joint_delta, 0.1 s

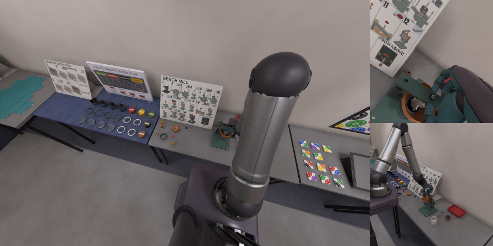R joints -12 36 -18 132 -24 -25 27, 454 -4 1002, -2 1 -100, 100 -1 -2, 11, tips 17 28 106, 18 65 108, 6 44 64, -10 43 57, -22 41 52. Torso joints 846. Base. Camera 8 172 1716, 50 14 -85, 26 -97 0

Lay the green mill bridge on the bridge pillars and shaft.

R499505499499503495499489t500502499i501496498m500500500r500499500l500500500
